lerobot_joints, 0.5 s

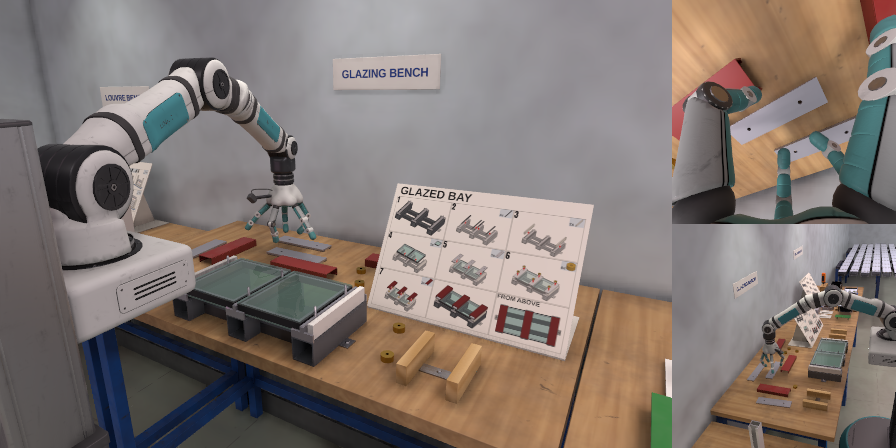R joints -14 61 60 0 59 9, 732 167 75, -1 -1 -100, 100 9 -2, 75, tips 0 -54 147, 112 -36 129, 25 34 144, -24 33 143, -113 -37 129. Torso joints 753. Base. Camera -305 -687 512, 80 52 -30, 54 -84 -2
{"j1.pos": -13.9, "j2.pos": 61.2, "j3.pos": 60.2, "j4.pos": -0.1, "j5.pos": 59.3, "j6.pos": 8.7, "grip.pos": 48, "thumb_x.pos": 0.0, "thumb_y.pos": -53.8, "thumb_z.pos": 146.5, "index_x.pos": 112.4, "index_y.pos": -36.2, "index_z.pos": 129.1, "middle_x.pos": 24.9, "middle_y.pos": 34.2, "middle_z.pos": 144.1, "ring_x.pos": -24.0, "ring_y.pos": 32.9, "ring_z.pos": 142.7, "little_x.pos": -112.5, "little_y.pos": -36.5, "little_z.pos": 129.2, "t1.pos": 752.7, "forward.pos": 0.0, "left.pos": 0.0, "turn_left.pos": 0.0}

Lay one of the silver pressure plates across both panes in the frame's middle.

{"j1.pos": -14.0, "j2.pos": 65.5, "j3.pos": 56.8, "j4.pos": -0.2, "j5.pos": 57.8, "j6.pos": 13.5, "grip.pos": 37, "thumb_x.pos": 0.0, "thumb_y.pos": -39.4, "thumb_z.pos": 145.5, "index_x.pos": 109.4, "index_y.pos": -35.2, "index_z.pos": 132.1, "middle_x.pos": 20.0, "middle_y.pos": 27.7, "middle_z.pos": 139.2, "ring_x.pos": -20.0, "ring_y.pos": 27.2, "ring_z.pos": 139.4, "little_x.pos": -107.5, "little_y.pos": -35.5, "little_z.pos": 133.2, "t1.pos": 752.8, "forward.pos": 0.0, "left.pos": -0.1, "turn_left.pos": 0.0}
